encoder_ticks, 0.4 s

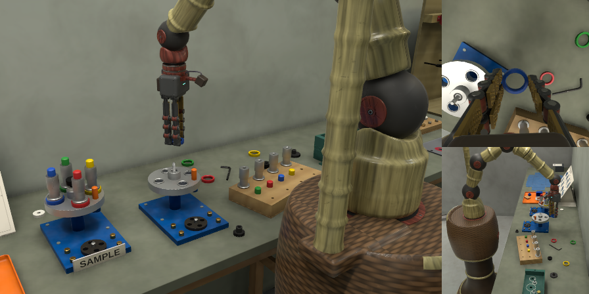R joints -9 20 30 84 -1 45 -27, 630 97 176, 0 -1 -100, 59 -80 1, 40. Torso joints 268. Base. Camera -416 675 618, 76 -53 -37, -57 -82 1
1942,2281,2390,3007,2040,2558,1744,40,268,0,0,2048

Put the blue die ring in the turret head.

1855,2207,2407,3082,2048,2545,1761,31,268,0,0,2048
